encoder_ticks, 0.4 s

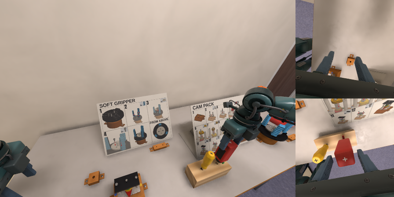R joints 94 87 -94 124 -89 91 28, 336 -373 219, -1 0 -100, 15 -99 0, 62. L joints 99 86 -96 137 -88 93 -30, 293 320 229, 0 2 -100, 99 16 0, 53. Torso joints 497. Base. Head -8 32. Camera 118 -12 597, 84 -12 -53, -14 -99 0
3123,3037,982,3459,1035,3083,2370,62,3178,3030,955,3612,1048,3101,1709,53,497,0,0,2048,1957,2411

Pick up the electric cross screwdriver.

3064,3034,948,3454,980,3006,2371,62,3178,3030,955,3612,1048,3101,1709,53,497,0,0,2048,1957,2413
